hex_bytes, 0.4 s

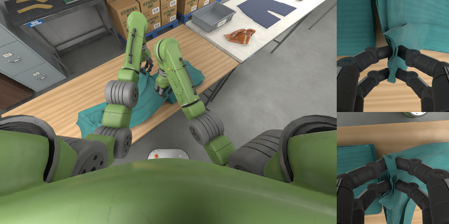R -23 531 353, -7 100 -5, -80 -8 -60, 3, tips 18 -10 144, 18 9 144, -18 9 144, -18 -10 144. L -150 532 515, -7 100 -4, -80 -8 -60, 2, tips 19 11 144, 18 -7 143, -18 -8 143, -18 9 144. Base. Head 0 66. Camera 1520, 0 91 41, 100 1 0

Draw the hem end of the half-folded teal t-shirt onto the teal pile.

7EF817801807806801FFF8008008008008008008008008008008008007F1815805805806800FFF800800800800800800800800800800800800805813804800800
